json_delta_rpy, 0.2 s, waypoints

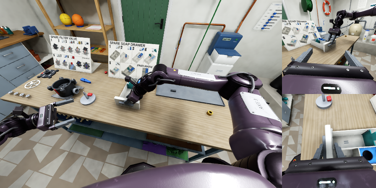R 520 -1 76, 27 56 -79, 90 -43 1, 36. L 456 278 137, 27 -96 -7, -96 -26 -11, 110. Base. Camera 132 -14 544, 66 -13 -74, -20 -98 0

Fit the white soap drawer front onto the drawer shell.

{"right": {"position": {"x": 0.0, "y": 0.2, "z": 22.2}}, "left": {"position": {"x": 0.2, "y": 0.0, "z": -0.1}}, "base": {"forward": 0.1, "left": 0.0, "turn_left": 0.0}}
